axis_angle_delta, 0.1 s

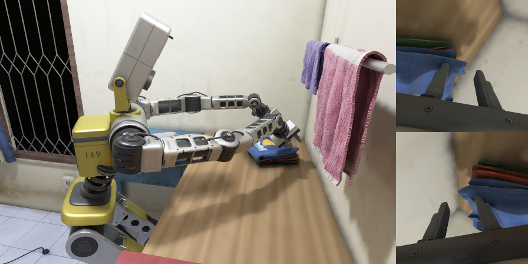R 739 42 96, 71 29 -64, -69 13 -71, 42. L 749 182 95, 64 -14 -75, 76 1 65, 42. Base. Camera 69 -918 563, 22 91 -36, 97 -24 1

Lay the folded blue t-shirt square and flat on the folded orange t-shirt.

right position: 0.4 -0.1 0.7; rotation: -0.25 -0.97 0.00 0.7
left position: 0.3 0.0 0.7; rotation: -0.25 -0.97 0.00 0.7
base: 0.0 0.0 0.0
